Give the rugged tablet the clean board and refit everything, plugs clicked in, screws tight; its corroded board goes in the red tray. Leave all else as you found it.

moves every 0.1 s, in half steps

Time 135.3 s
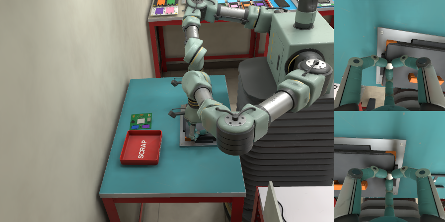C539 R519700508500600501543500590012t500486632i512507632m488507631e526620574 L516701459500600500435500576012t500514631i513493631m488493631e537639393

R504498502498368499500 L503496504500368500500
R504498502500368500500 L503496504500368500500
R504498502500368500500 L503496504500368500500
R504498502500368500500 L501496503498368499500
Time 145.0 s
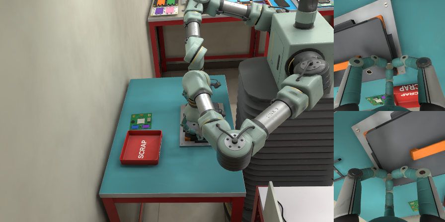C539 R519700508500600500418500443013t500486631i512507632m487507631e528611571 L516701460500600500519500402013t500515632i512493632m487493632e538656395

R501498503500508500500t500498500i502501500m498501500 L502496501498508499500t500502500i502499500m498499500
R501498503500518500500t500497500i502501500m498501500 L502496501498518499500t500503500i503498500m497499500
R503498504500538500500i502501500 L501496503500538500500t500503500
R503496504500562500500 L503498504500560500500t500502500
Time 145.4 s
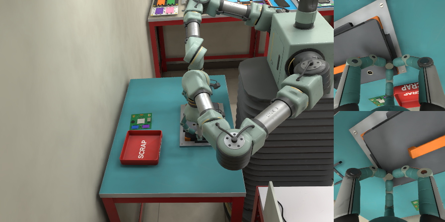C539 R518700508500600500413500451018t500483631i515508632m485508632e528611571 L516700460500600500509500400020t500518632i515491633m484491633e537655395

R504496502500590500500t500499500i501501500m499501500 L504498502500588500500i502499500m499499500
R502496501500610500500i501501500 L504496502500610500500
R502498501500624500500t500498501m499501501 L504496502500624500500
R501498503500630500500i501501501 L502496501500630500500
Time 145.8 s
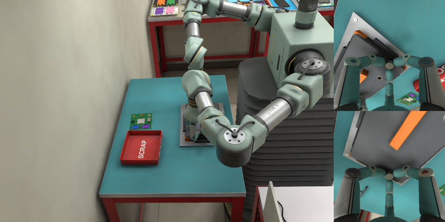C539 R519700508500600500400500498020t500482631i516509632m484509632e528613571 L516700460500600500461500408022t500519632i516490633m483491633e537650394

R503498504500632500500 L502498501499630502500t500501501
R504498502499632502500m499500500 L502498501499630502500
R504498502499630502500 L503498504500632500500
R502498501500632500500 L504496502500632500500
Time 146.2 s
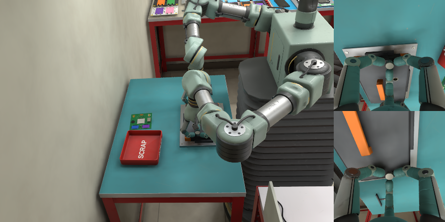C539 R519700508500600500434500575022t500480632i516510633m483509632e527615573 L516700460500600500404500470023t500520633i517490633m483491633e537644393

R502498501500632500500 L502496501500632500500
R502498501500632500500 L502496501500632500500
R504498502500632500500 L502498501500632500500
R501496503500632500500 L501498503500630500500
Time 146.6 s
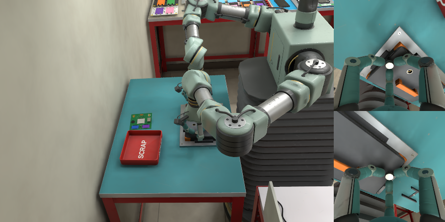C539 R519700508500600500506500600023t500480632i516510633m483509632e526618574 L516700460500600500411500546023t500520633i517490633m483491633e537639393

R502496501500632500500 L501496503500630500500
R502498501500632500500 L502496501500630500500
R502498501500630500500 L502496501500632500500
R504498502500630500500 L504498502500632500500
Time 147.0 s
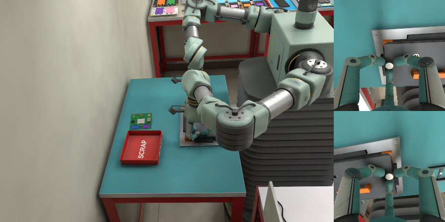C539 R518700508500600500574500567023t500480632i516510633m483509632e526622575 L516700460500600500469500595023t500520633i517490633m483491633e537634393

R504498502500632500500 L504498502502632501500
R504498502502632501500 L504498502500632500500
R504498502500632500500 L502496501500632500500
R502498501500632500500 L501496503500632500500
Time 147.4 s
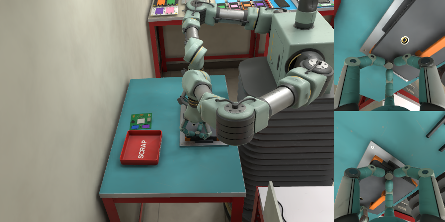C539 R519700508500600500600500496023t500480632i516510633m483509632e525626576 L516700460500600500544500590023t500520633i517490633m483491633e537630394

R501498503500632500500 L501496503500632500500
R501498503500632500500 L501498503500632500500
R502498501500632500500 L502498501500632500500
R504498502500632500500 L502496501500630500500
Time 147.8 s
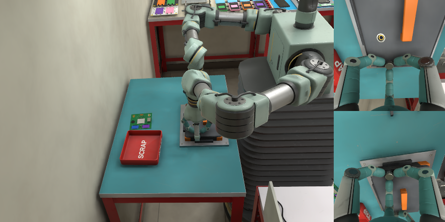C539 R519700508500600500568500427023t500480632i516510633m483509632e525631577 L516700460500600500595500532023t500520633i517490633m483491633e537626395

R502498501500632500500 L504496502502630501500
R502498501500624500500 L504496502500624500500
R502498501500588500500 L504498502500588500500
L502498501500548500500
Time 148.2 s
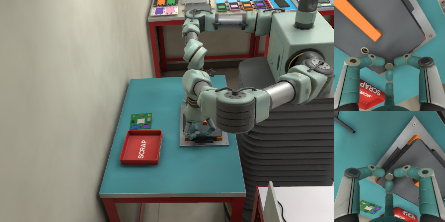C539 R519700508500600500510500400023t500480632i516510633m483509632e525637578 L516700460500600500595500469023t500520633i517490633m483491633e537622396

R502498501500516500500 L502498501
hold
hold
hold
R503496504t500505500i496497500m504498500 Lt500495500i496503500m505502500
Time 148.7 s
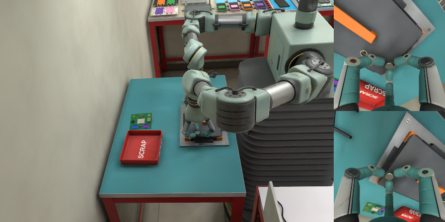C539 R519700508500600500497500400023t500480632i516510633m483509632e525637577 L516700460500600500590500457023t500520633i517490633m483491633e537622396

R503496504500498500500 L502498501499498502500
R503496504500492500500t500505500i496497500m504498500 L502498501499492502500t500495500i496503500m505503500
R502498501500482500500t500500499i498499499m501500499 L504498502500482500500t500500499i499500499m501501499
R502498501500462500500t500502498i495497496m504498497 L504496502500462500500t500498497i496502496m504503496
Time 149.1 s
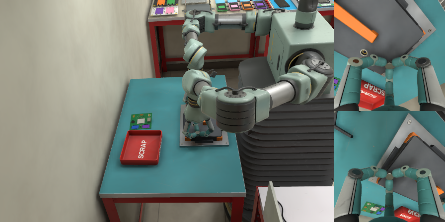C539 R519700508500600500501500400015t500485633i513508633m486508633e525637578 L516700460500600500592500461015t500515633i514493633m486492633e537622395

R502498501500440500500t500504496i492495493m508496494 L504498502500440500500t500496496i493503494m507504494
R502498501499412502500t500506496i491495493m509495494 L502496501500412500500
R504496502499390502500t500505497i492495494 L501496503500390500500t500496498i493503497
R504496502499376502500 L501494503500376500500
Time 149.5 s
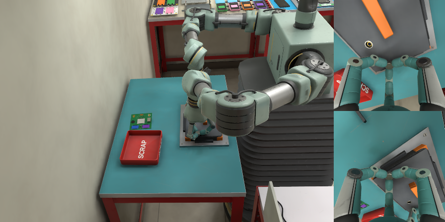C539 R519700508500600500545500411013t500486631i512507632m487507631e525633577 L516701460500600500600500505013t500515631i513493631m488492632e537625395

R504496502500370500500 L501496503500370500500t500495497i493504496m507505495
R502496501500368500500t500505497i492494494 L502496501500368500500t500494497i492504495m508506495
R502496501500368500500 L504496502500368500500i491504494m510506494
R502496501500368500500 L504496502500368500500t500493496
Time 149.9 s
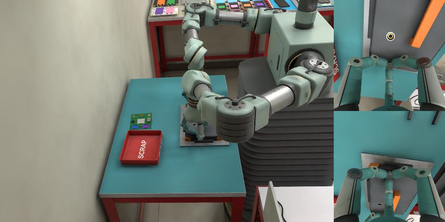C539 R519700508500600500594500467012t500485631i512507631m487506631e525628576 L516701460500600500568500573012t500514632i512494631m488492632e537629394

R501496503500368500500 L504496502500368500500m509506493
R503496504500368500500 L502496501500368500500t500494496
R504496502500368500500 L502496501500368500500
R504496502500368500500 L501496503500368500500
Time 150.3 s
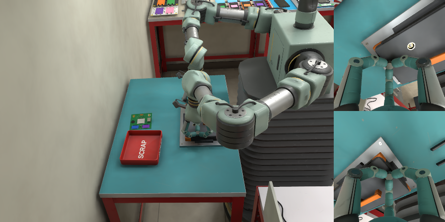C539 R519700508500600500590500543012t500485631i512507631m487506631e526623575 L516700460500600500497500600012t500514631i512494632m488492632e537634393

R504496502500368500500 L503496504500368500500e497522501
R502496501500368500500 L504496502500368500500
R502496501500368500500 L504496502500368500500
R504496502500368500500 L504496502498368499500
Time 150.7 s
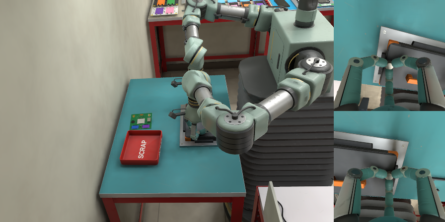C539 R518700508500600500534500594012t500486631i512507632m487507631e526619574 L516700460500600500428500569012t500514631i513494632m488492632e537638393

R504496502498368499500 L503496504498368499500
R504496502498368499500 L503496504500368500500
R504496502500370500500 L501496503500370500500
R504496502500368500500 L501496503500370500500
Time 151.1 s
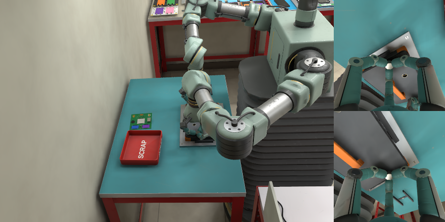C539 R518700508500600500467500595012t500486631i512507632m487507631e527616573 L516700460500600500400500508012t500514631i513494632m488492632e537643393

R504496502500368500500 L501496503500368500500
R504496502500368500500 L503496504500368500500
R504496502500368500500 L504496502500368500500
R504496502500368500500 L504496502500368500500
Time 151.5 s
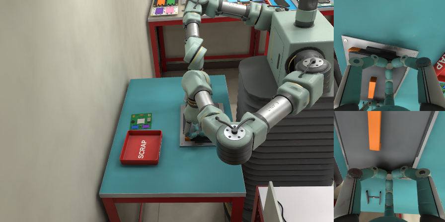C539 R518700508500600500411500545012t500486631i512507632m487507631e527613571 L516700460500600500423500436012t500514631i513494632m488492632e537648393

R504496502500368500500 L504496502500368500500
R504496502500368500500 L503496504500368500500
R503496504498376499500 L503496504500376500500
R503498504498412499500 L501496503500412500500
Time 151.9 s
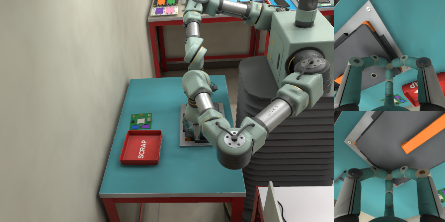C539 R519700508500600500408500461012t500486631i512507632m487507631e528611570 L516700460500600500499500400012t500514631i512494632m488493632e538654395

hold
R503496504499484502500 L502496501500484500500t500495497i492503495m507506495
Ri493494494m508497495 Lt500496498i493502496m505505496
Ri492493494m509496494
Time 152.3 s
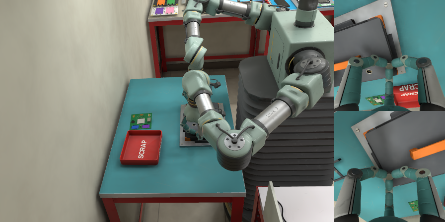C539 R519700508500600500418500443012t500486631i512507632m487507631e528610571 L516700460500600500519500402012t500514632i512494632m488493632e538656395

hold
Rt500503498i496497497m504498497 Lt500498499i497501498m503502498
Rt500499500i499500500m500499500 Lt500500499i500501500m501500500
R504496502500506500500t500498500i501501500m499501500 L502496501500504500500t500502500i501500500m499499500
R502496501500512500500t500497500i502501500m498501500 L504496502500512500500t500503500i502499500m498499500
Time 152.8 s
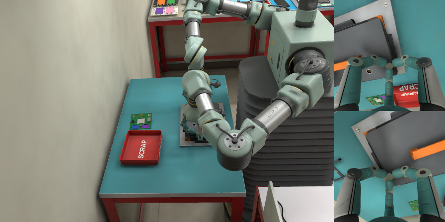C539 R519700508500600500418500443015t500484631i513508633m486508632e528610571 L516700460500600500519500402015t500516632i514493632m487492633e538656395

R502496501500528500500m498501500 L504496502500528500500t500503500i502498500m497499500
R502498501500548500500 L504496502500548500500
R502498501500574500500 L502496501499574502500
R501498503500600500500t500499501i502501500m499501500 L502496501499600502500i501499500
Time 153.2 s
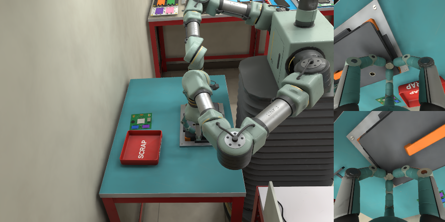C539 R519700508500600500409500459019t500482631i515508632m485509632e528611571 L516700460500600501500501400020t500518632i515491632m484491633e538654394

R501498503500620500500 L502496501499620502500i501499500
R501496503500628500500t500499501 L501496503500628500500t500501501
R502498501500630500500t500499501m499501501 L501498503500630500500
R504498502500632500500 L501498503500630500500
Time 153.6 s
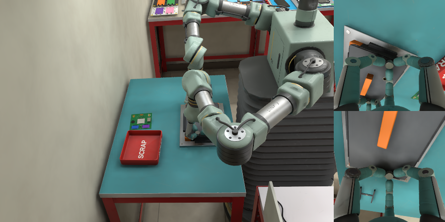C539 R518700508500600500407500536021t500481632i516509632m484509632e527613572 L516700460500600500429500429022t500519632i516491632m484491633e537648393

R504498502500632500500 L504498502499632502500
R504496502500632500500 L504496502499632502500
R502498501500632500500 L504496502499632502500
R502498501500632500500 L502496501500632500500
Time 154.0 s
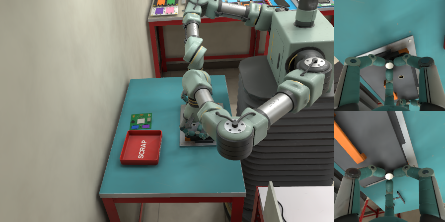C539 R519700508501600500459500591022t500481633i517509632m483510633e527616573 L516700460500600500400500499022t500519633i516491632m484491633e537642393

R502498501500632500500 L502498501500632500500
R502498501502632501500 L502498501500630500500
R504498502502632501500 L502496501499630502500
R502498501500632500500 L502496501499632502500
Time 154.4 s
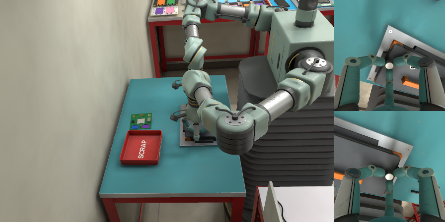C539 R519700508501600500525500597022t500481633i517509632m483510633e526619574 L516700460500600500422500562022t500519633i516490632m484491633e537637393

R503496504500632500500 L504496502500632500500
R502498501499630502500 L504498502500632500500
R504498502502630501500 L501496503500632500500
R502498501500632500500 L502498501500632500500
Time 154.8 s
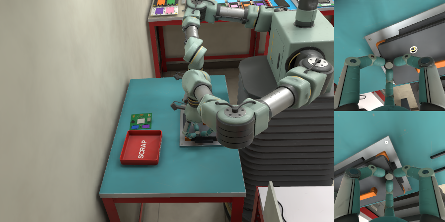C539 R518700508500600500590500543022t500481633i517509632m483510633e526623575 L516700460500600500498500600022t500519633i516490632m484491633e537632393

R504498502500632500500 L502496501500632500500
R501498503500632500500 L502498501499630502500
R504498502500632500500 L503496504499630502500
R502496501500632500500 L503496504500632500500
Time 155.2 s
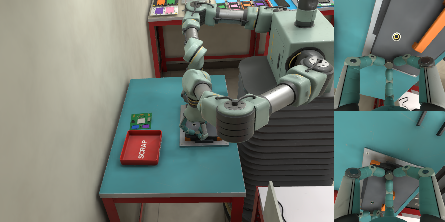C539 R519700508500600500594500467022t500481633i517509632m483510633e525628576 L516700460500600500568500573022t500519633i516490632m484491633e537628394

R502498501500632500500 L502496501500632500500
R502498501500632500500 L502498501500632500500
R502498501500632500500 L502498501500632500500
R502498501500632500500 L504498502500632500500
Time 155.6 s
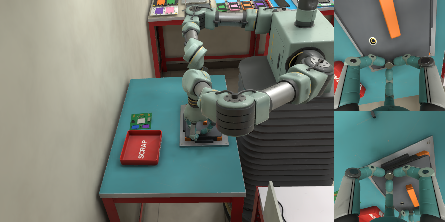C539 R519700508500600500553500415022t500481633i517509632m483510633e525633577 L516700460500600500599500514022t500519633i516490632m484491633e537624395

R504498502500608500500 L502496501500608500500
R503498504500566500500 L502498501500566500500
hold
R502496501
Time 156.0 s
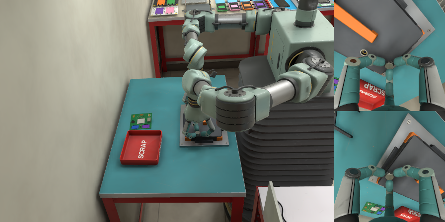C539 R519700508500600500498500400022t500481633i517509632m483510633e525637578 L516700460500600500591500458022t500519633i516490632m484491633e537621395

hold
hold
Rt500505500i497498500m504498500 Lt500496500i497502500m504502500
Ri496498500m504497500 Lt500495500i496502500
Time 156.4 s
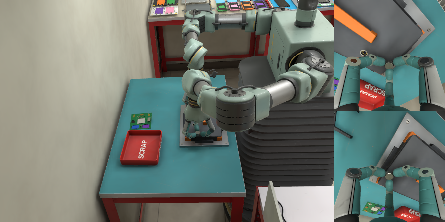C539 R519700508500600500497500400019t500483633i515509632m485509633e525637578 L516700459500600500590500457019t500517633i515491632m485492633e537621396

R502498501500492500500t500505500i496498500m504497500 L504496502499492502500t500495500i496502500m504502500
R502498501500482500500t500500499i499500499m501499499 L504496502500482500500t500500499i499500500m501501499
R502498501500462500500t500502497i497498497m504498496 L504496502500462500500t500499498i497502497m505503496
R502498501500440500500t500505496i494496495m507496494 L502498501500440500500t500496496i493504494m508505493
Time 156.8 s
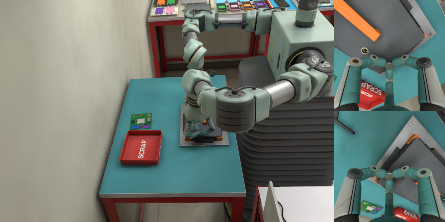C539 R518700508500600500511500401014t500485632i513508632m487507632e525636577 L516700460500600500595500470014t500515632i513493632m487492633e537622395

R504498502500412500500t500506496i492495495m509495494 L502498501500412500500t500497498i495503496m506504495
R504496502499390502500t500506497i492495495 L504496502500390500500t500497498i495502497
R503496504499376502500t500505498i494496497m506497497 L504496502500376500500m506504496
R503496504500370500500t500506497i494496496m508497495 L504494502500370500500t500496498i494503496m507504495
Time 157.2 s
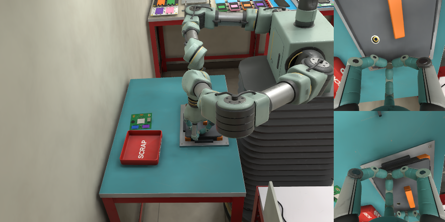C539 R518700508500600500561500421012t500486632i512507631m487507632e525632577 L516700459500600500597500523013t500515631i513493631m488493632e537625394

R503496504500368500500t500506496i493495495m509496494 L503496504500368500500t500495497i492503495m508505494
R504498502500368500500t500507496i492494494m510495494 L501496503500368500500i491504495m509506494
R504498502500368500500 L501496503500368500500t500495497
R504498502500368500500 L502496501500368500500
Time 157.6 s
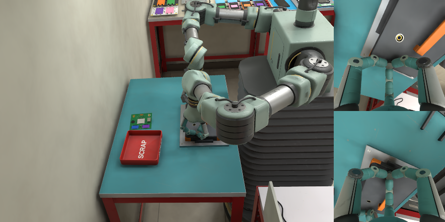C539 R518700508500600500599500486012t500486632i512507631m488507632e525626576 L516700460500600500553499585012t500514631i512493631m488493632e537630394

R504498502500368500500 L504496502500368500500
R504498502500368500500 L504496502498368499500
R504498502500368500500 L504496502498368499500
R503498504500368500500 L504496502500368500500
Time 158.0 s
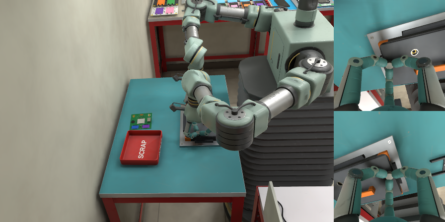C539 R519700508500600500574500567012t500486632i512507631m488507632e526621575 L516700460500600500469500595012t500514631i513493631m488493632e537634393

R503498504498370499500 L504496502500368500500
R503498504498370499500 L502496501500368500500
R502498501500368500500 L502496501500368500500
R502498501499368502500 L502496501500370500500
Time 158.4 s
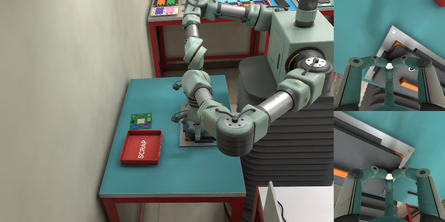C539 R519700508500600500506500600012t500486632i512507631m488507632e526618574 L516700460500600500411500546012t500514631i513494631m488493632e537639393

R502498501499368502500 L502496501500370500500
R501498503500368500500 L502496501500368500500
R501498503500368500500 L501496503500368500500
R502498501500368500500 L502496501500368500500e499526506
